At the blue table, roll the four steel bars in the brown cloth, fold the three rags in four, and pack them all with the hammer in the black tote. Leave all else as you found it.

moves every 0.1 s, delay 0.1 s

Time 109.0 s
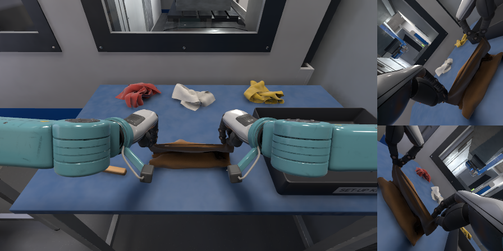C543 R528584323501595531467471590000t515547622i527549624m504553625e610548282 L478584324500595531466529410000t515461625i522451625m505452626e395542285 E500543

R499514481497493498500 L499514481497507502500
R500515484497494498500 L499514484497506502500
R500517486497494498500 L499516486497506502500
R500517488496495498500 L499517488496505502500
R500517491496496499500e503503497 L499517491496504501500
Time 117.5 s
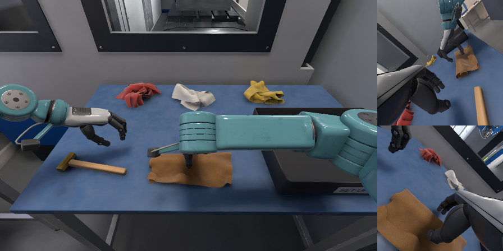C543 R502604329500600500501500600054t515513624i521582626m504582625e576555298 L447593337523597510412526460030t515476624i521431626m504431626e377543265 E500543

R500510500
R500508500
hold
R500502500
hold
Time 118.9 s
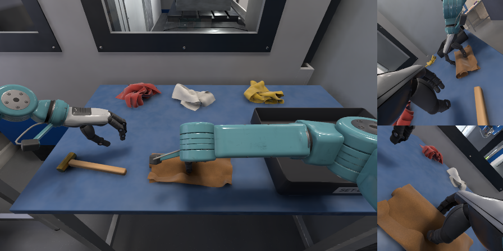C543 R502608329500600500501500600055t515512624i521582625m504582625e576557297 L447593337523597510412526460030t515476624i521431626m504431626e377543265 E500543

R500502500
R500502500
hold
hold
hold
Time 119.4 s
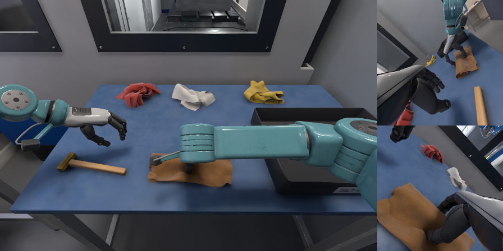C543 R502609329500600500501500600055t515512624i521582625m504582625e576558297 L447593337523597510412526460030t515476624i521431626m504431626e377543265 E500543

hold
Rt500503500i500497500m500497500
Rt500505500i500495500m500495500
Rt500505500i500495500m500495500
Rt500504500i500495500m500495500
Rt500504500i500495500m500495500
Ri500495500m500495500
Rt500504500i500495500m500495500
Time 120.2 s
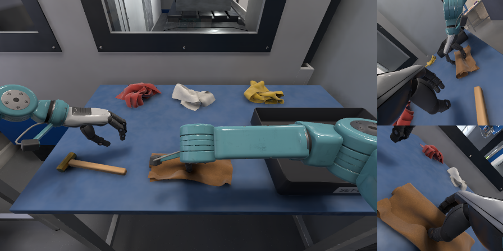C543 R502609329500600500501500600041t515518624i521574625m504574625e575558297 L447593337523597510412526460030t515476624i521431626m504431626e377543265 E500543

Rt500504500i500495500m500495500
Rt500504500i500495500m500495500
Rt500505500i500495500m500495500
Rt500505500i500494500m500495500
Rt500506500i500494500m500494500
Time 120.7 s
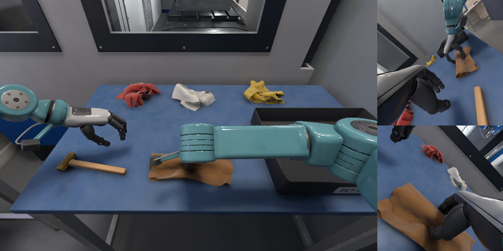C543 R502609330500600500501500600032t515520625i522568626m504568626e576558297 L447593337523597510412526460030t515476624i521431626m504431626e377543265 E500543

Rt500502499i500493499m500494499
Rt500502499i500497499m500493499
Rt501509498i499493498m500496498
Rt502522495i499487496m500494497
Rt503533491i499481493m500490495
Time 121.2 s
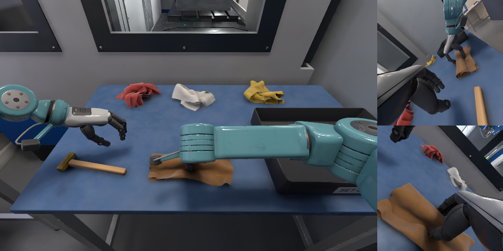C543 R502609330500600500501500600031t515519624i521565626m504565626e576558297 L447593337523597510412525460030t515476624i521431626m504431626e377543265 E500543

Rt503536489i499479492
Rt503535489
Rm501489496
hold
Ri499478492
hold
Rt503535489m500488496
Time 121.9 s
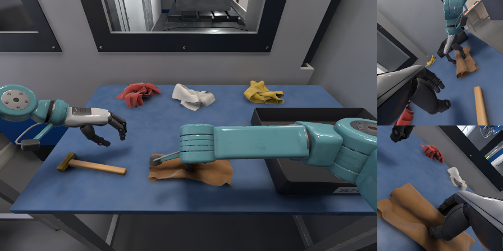C543 R502609329500600500501500600029t515521625i522565626m505565625e575558297 L447593337523597510412526460030t515476624i521431626m504431626e377543265 E500543

hold
hold
Ri498478492
hold
hold
Rt504536488i499477492m500487495
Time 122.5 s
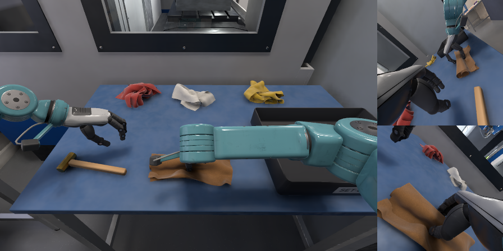C543 R502609329500600500501500600029t515521625i520565626m504565626e575558297 L447593337523597510412526460030t515476624i521431626m504431626e377543265 E500543

R500500500
hold
hold
Ri501476491
hold
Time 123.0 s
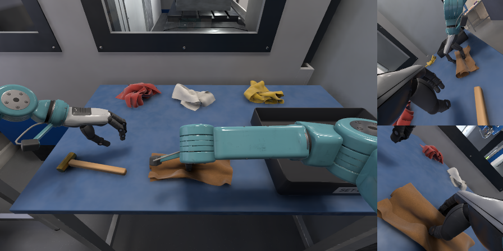C543 R502609330500600500501500600029t515521625i520565626m503565626e575558297 L447593337523597510412526460030t515476624i521431626m504431626e377543265 E500543

R500499500
R500498500t503537488m501487495
R499496500
R499494500
R500492500
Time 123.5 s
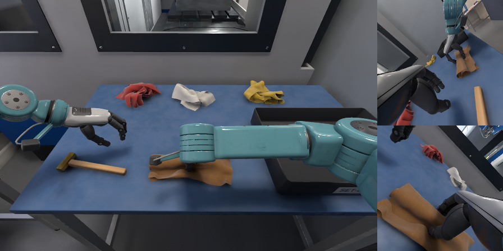C543 R502609329500600500501500600029t514521625i522564626m504565626e575557297 L447593337523597510412525460030t515476624i521431626m504431626e377543265 E500543

R500491500
R500492500
R499493500m500486495
R500492500
R500493500
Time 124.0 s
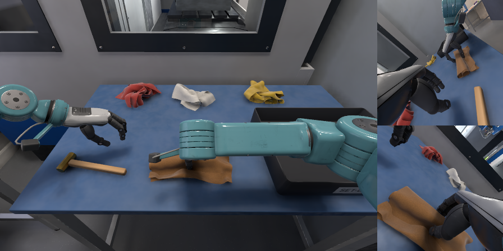C543 R502606329500600500500500600028t514521625i522564626m504565627e575556297 L447593337523597510412525459030t515476624i521431626m504431626e377543265 E500543

Rm501486494
Rt504537488
R500497500
hold
R500495501i497477491
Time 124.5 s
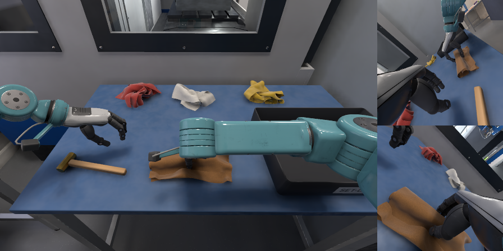C543 R502606329500600500501500600028t514521625i522564626m505565627e575556297 L447593337523597510412525459030t515476624i521431626m504431626e377543265 E500543

R500493502501500500500
R500489502502500500500
R500486503503500500500i501476491
R500483505503500500500t504537487e500490502
R500483505503500500500e500489502
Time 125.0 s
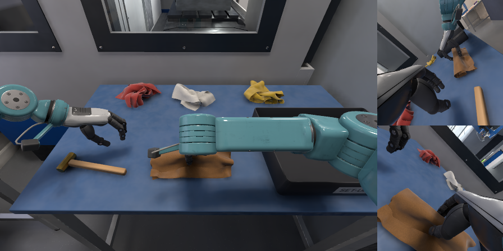C543 R502601331500600504501496600028t514521625i521563626m505564626e576554298 L447593337523597510412525460030t515476624i521431626m504431626e377543265 E500543

R500483505503500500500e500490502
R500484506503500500500e500492502
R500484508504500500500t504538487e500492501
R500485510505500500500e500493501
R500486510505500500500e500493501
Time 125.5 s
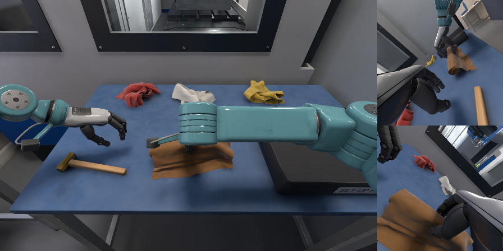C543 R502594336500599511500489599028t514521625i522563626m505564626e575550299 L447593337523597510412526460030t515476624i521431626m504431626e377543265 E500543

R500487510505500500500m500486495e500494501
R500487510504500500500e500494501
R500489507503500501500e500495501
R500492504502500501500e500496500 Le500497500
Re500497500
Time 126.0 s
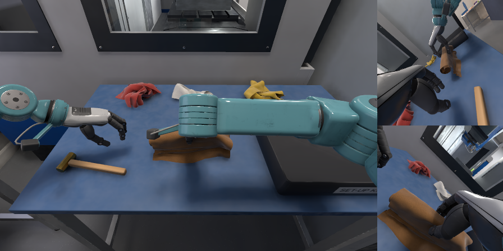C543 R502589340500599517501483599028t514521625i522563626m505564627e576547299 L447593337523597510412525459030t515476624i521431626m504431626e377542265 E500543

hold
hold
R500497500
hold
hold
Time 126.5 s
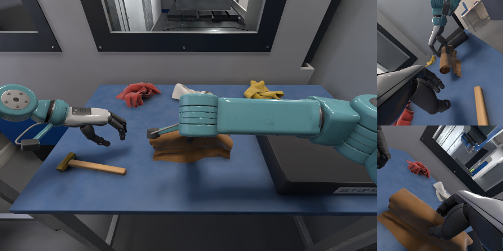C543 R502589340500599517501483599028t514520625i522563626m505564627e576547299 L447593337523597510412525460030t515476624i521431626m504431626e377542265 E500543

hold
hold
hold
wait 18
R500498497
R500499494
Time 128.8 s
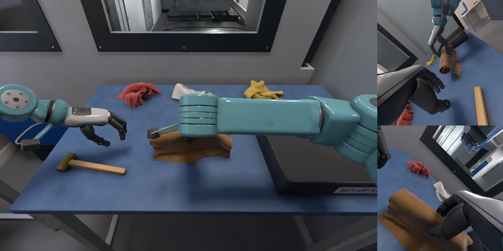C543 R502590340500599517501483599028t514521625i522563626m505564627e576547299 L447593337523597510412525459030t515476624i521431626m504431626e377542265 E500543

R500501490
R500502488
R500503487500500499500
R500504487499500499500
R499504487498500500500
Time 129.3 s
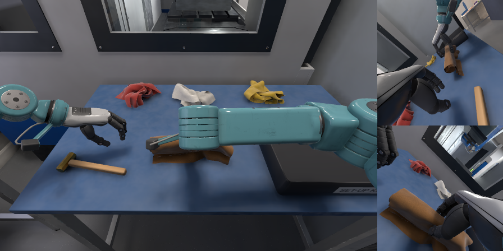C543 R502592334500599517500483599028t514520625i522563626m505564627e576550298 L447593337523597510412525459030t515476624i521431626m504431626e377542265 E500543

R500504488497500500500
R500505488497500500500
R500505488497500500500e500502500
R500505489497500500500e500501500
R500505490497500500500e500502499
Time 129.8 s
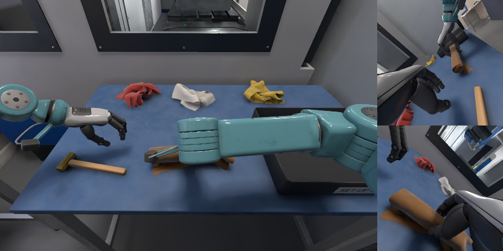C543 R502596328500599512501488599028t514521625i522563626m505564627e576552298 L447593337523597510412525459030t515476624i521431626m504431626e377542265 E500543

R500506489496500500500e500504499
R500507489496500500500e500504499
R500507490496500500500e500505499
R500506491497500500500e500504499
R500505492497500500500i498476491e500503500
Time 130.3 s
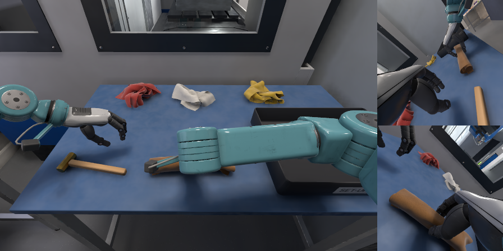C543 R502601323500600506501494600028t514521625i522563626m505564627e576555298 L447593337523597510412525459030t515476624i521431626m504431626e377542265 E500543

R499503494e500502500
Re500501500
R500498499t504536487m500487494
hold
hold
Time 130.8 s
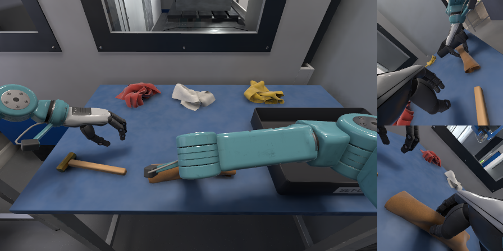C543 R502603321501600504501496600023t514523625i523560626m505562626e575556297 L447593337523597510412525460030t515476624i521431626m504431626e377542265 E500543

Ri497478491
hold
hold
Rm500487495
hold
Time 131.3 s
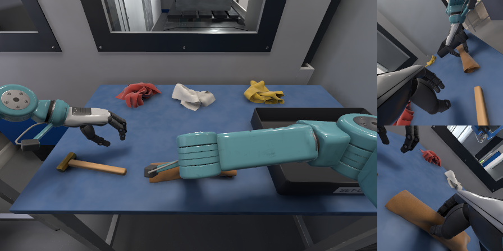C543 R502603321500600504501496600022t513523625i519561626m505561626e575556297 L447593337523597510412525459030t515476624i521431626m504431626e377542265 E500543

Rt505537487
Rm500487494
Ri501477490
hold
hold
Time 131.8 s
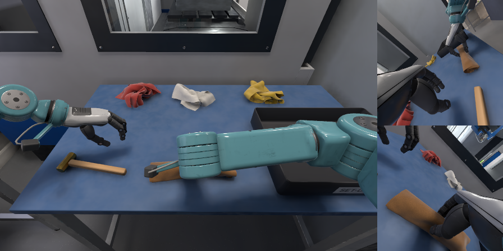C543 R502603321500600504501496600022t513523625i515560626m504560626e575556297 L447593337523597510412525459030t515476624i521431626m504431626e377542265 E500543

hold
Ri504477491
hold
hold
hold
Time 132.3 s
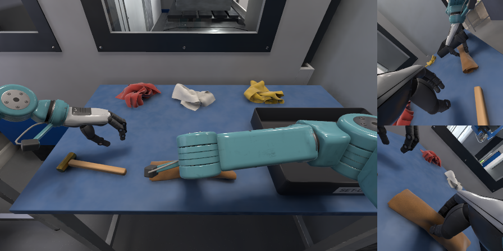C543 R502603321500600504501496600022t514523625i516560626m504560626e576556297 L447593337523597510412525460030t515476624i521431626m504431626e377542265 E500543

hold
hold
hold
hold
hold
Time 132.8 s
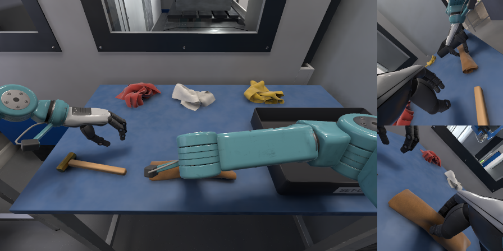C543 R502603321500600504501496600022t514523625i516561626m504560626e576556297 L447593337523597510412525459030t515476624i521431626m504431626e377542265 E500543

hold
hold
hold
hold
hold
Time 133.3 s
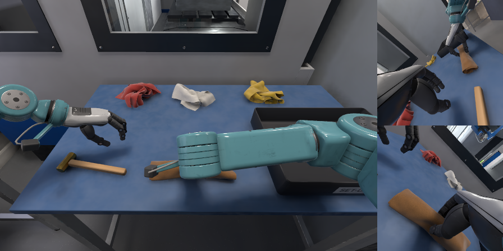C543 R502603321500600504501496600022t514523625i516561626m504560626e576556297 L447593337523597510412525459030t515476624i521431626m504431626e377542265 E500543

hold
hold
hold
hold
hold
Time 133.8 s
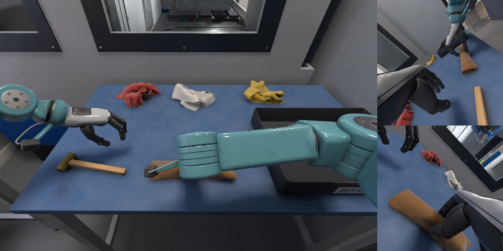C543 R502603321500600504501496600022t514523625i516561626m504560626e575556297 L447593337523597510412525459030t515476624i521431626m504431626e377542265 E500543

hold
hold
R500501498498500500500
R500504496497500500500
R500505495497500500500
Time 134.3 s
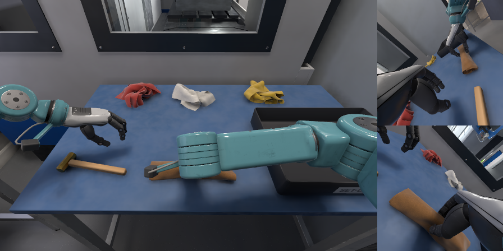C543 R502604321500600502501498600022t514523625i516561626m504560626e576556297 L447593337523597510412525459030t515476624i521431626m504431626e377542265 E500543

R500505496498500500500
R500503497
R500501498499500500500
hold
hold
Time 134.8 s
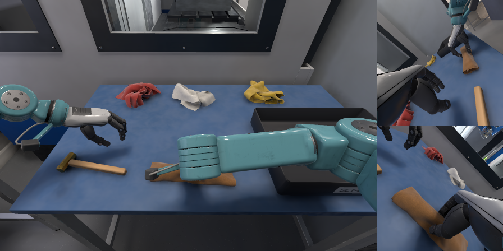C543 R502606319500600500501500600022t515523625i516561626m504560626e576558297 L447593337523597510412525459030t515476624i521431626m504431626e377542265 E500543

hold
hold
R500500500
R500501500
hold
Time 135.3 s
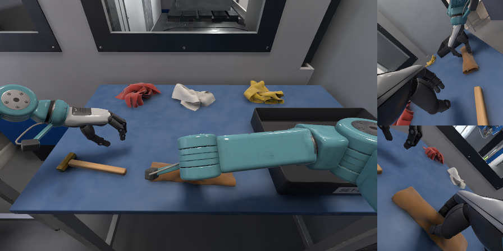C543 R502606320500600500501500600022t515523625i516561626m504560626e576558297 L447593337523597510412525460030t515476624i521431626m504431626e377542265 E500543

R500502500
R500503500
R500497500
hold
R500498500
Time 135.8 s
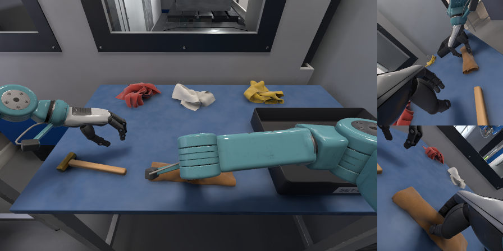C543 R502606319500600499501501600022t515523625i516561626m504560626e576558297 L447593337523597510412525459030t515476624i521431626m504431626e377542265 E500543

hold
hold
hold
hold
hold
hold
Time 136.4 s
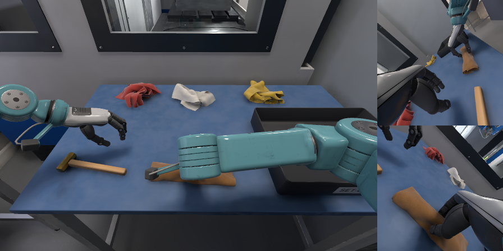C543 R502606319500600500501500600022t515523625i516561626m504560626e576558297 L447593337523597510412525459030t515476624i521431626m504431626e377542265 E500543

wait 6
R500497500
hold
hold
hold
R500501500t503536487
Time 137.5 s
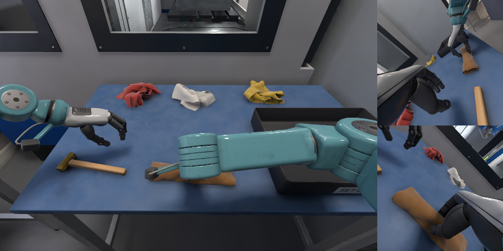C543 R502605319500600499501501600022t515523625i516561626m504560626e576557297 L447593337523597510412525460030t515476624i521431626m504431626e377542265 E500543

Rt503531490i504481493m501492496
Rt501512497i504498498m500506499
Rt501493499i503516500m500515500
Rt500487499i502519499m500518499
Rt500484500i502520499m500516500
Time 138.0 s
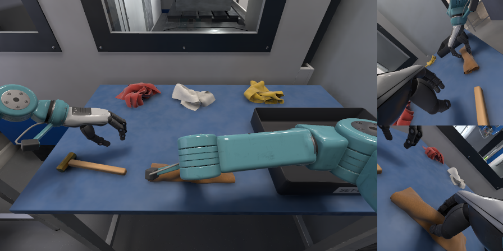C543 R502606320500600500501500600032t515523624i520569626m504570626e576558297 L447593337523597510412526460030t515476624i521431626m504431626e377542265 E500543

Rt500491500i501510499
Ri500503500
hold
Rt500501500
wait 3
R500496500
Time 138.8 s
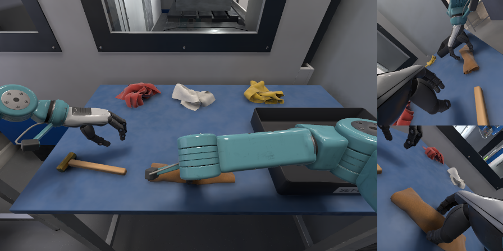C543 R502606320500600500501500600056t515511624i521583625m504583626e576558297 L447593337523597510412526460030t515476624i521431626m504431626e377542265 E500543

R501492500
R501486500
R501482500501500500500
R502481502502500500500
R504482505503500500500
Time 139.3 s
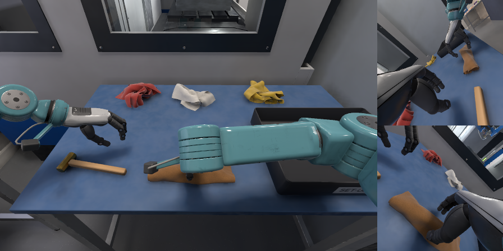C543 R503597320500600502500498600056t515511624i521583625m504583626e576554298 L447593337523597510412526460030t515476624i521431626m504431626e377542265 E500543

R506484507505500500500
R508485508506500500500
R508488507505500500500
R505491506504500500500
R502496503
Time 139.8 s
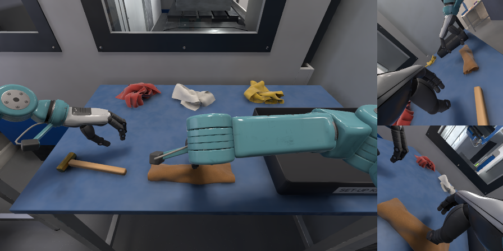C543 R506591324500600510500490600056t515511624i521583625m504583626e579551298 L447593337523597510412526460030t515476624i521431626m504431626e377542265 E500543

R501499501
hold
hold
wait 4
R504498501500498500500t500501500i500499500m500498500e506495499 L501499500500498500500t500501500i500499500m500499500
R509497503500496500500t500505500i500493500m500495500e513493497 L503497500499496501500t500503500i500497500m500497500
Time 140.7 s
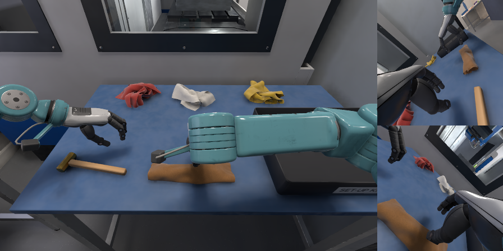C543 R506591324500599510500490599056t515511624i521583625m504583626e581550297 L448593337523597510412526459030t515476624i521431626m504431626e377542265 E500543

R515496505500494500500i500490500m500495500 L505494500499494502500
R519495506500493500500t500505500i500495500m500494500 L507492500499492502500
R524492508500491500500t500504500i500496500m500494500 L509492500498489502500
R529491510500489500500t500504500i500498500 L510490500497487503500
R531491510499488500500t500504500 L511489500497486503500
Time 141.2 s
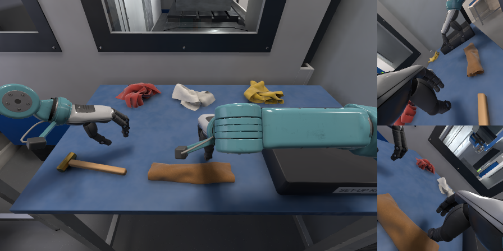C543 R516588327499599510487490599041t515518624i521574626m504574626e596547292 L451590337518598511419521446036t515478624i521428626m504428626e377537266 E500543

R531491510499488500500t500502500i500497500m500498500 L511489500497486503500
R530491510500489500500t500506499i500495499m500497499 L511489500498486503500
R530491510500489500500t500501500i500500499m500500499e530491478 L511489500498486503500
R531491510500488500500i500502500m500501500e528490477 L511489499497486502500
R530491510500488500500 L510489500497486502500e508488509
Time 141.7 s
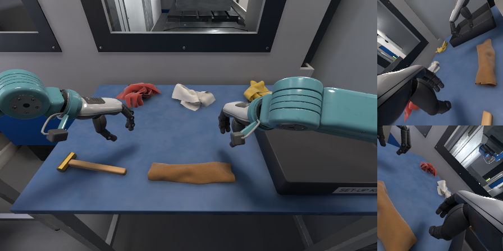C543 R532583332497600509466491594033t515522624i521570625m504571625e613543280 L456584337510599510434514426036t515478624i521428626m504428626e380530269 E500543

R527492509500490500500 L509490501498488502500e509486509
R522493507499492500500 L507492500498490502500e509491509
R516495505499494500500 L505494500499492502500e507494507
R511497504500496500500 L504496500499495501500
R506498502
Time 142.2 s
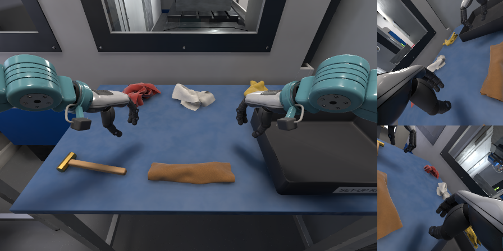C543 R544580336496600508452491587036t515521624i521572625m504573625e620541273 L460580337505600508449509415036t515478624i521428626m504428626e384526273 E500543

R502499501500499500500 L501500500500499500500
hold
R500500500 L500500500
hold
hold
hold
